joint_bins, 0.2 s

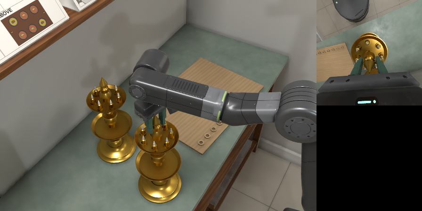R joints 1 32 54 0 94 -152, 609 -75 1134, 0 0 -100, 48 87 0, 38. Torso joints 411. Base. Camera 346 550 1912, 26 -65 -72, -94 -34 -4

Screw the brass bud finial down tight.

128 128 128 128 128 103 0 128 128 128 128
